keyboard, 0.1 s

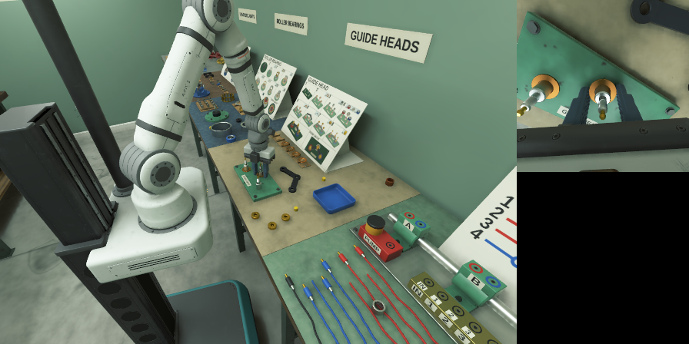R -27 608 813, 0 100 0, 87 0 -50, 36. Base. Camera 637, -4 59 80, 100 6 0

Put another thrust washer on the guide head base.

> x11
